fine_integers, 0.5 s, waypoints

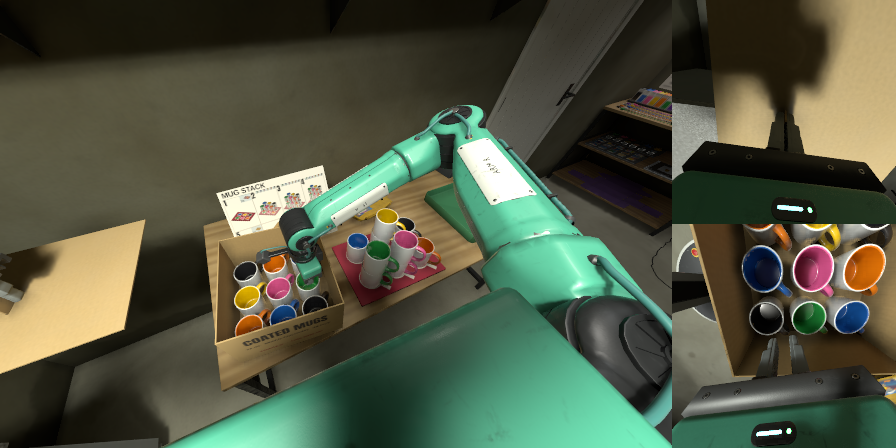R 446 -70 229, 1 0 -100, 100 10 1, 17. L 557 515 358, -1 0 -100, 2 -100 0, 2. Base. Head -22 48. Camera 129 -26 798, 62 -25 -75, -37 -93 0
44560,-6993,22902,21052,23219,96,1683,55694,51463,35816,31399,378,-121,226,0,0,0,-3833,8378

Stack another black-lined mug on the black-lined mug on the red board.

43960,-5479,11812,17260,26234,138,1683,55680,51364,35811,31395,377,-130,0,1,12,1,-3833,8377
